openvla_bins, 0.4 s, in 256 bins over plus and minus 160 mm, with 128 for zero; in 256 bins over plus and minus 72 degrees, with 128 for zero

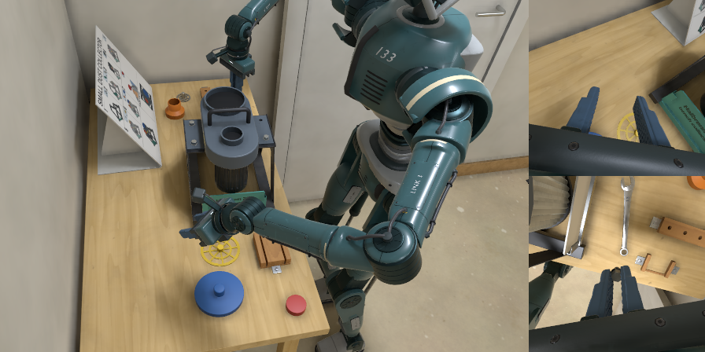R -88 -275 1518, -7 69 72, -67 -57 48, 12. L -167 116 1126, -65 18 74, 53 -58 61, 45. Base. Camera 1084, 6 -69 -72

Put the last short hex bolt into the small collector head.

163 146 65 128 128 128 0 128 128 128 128 128 128 104 128 128 128
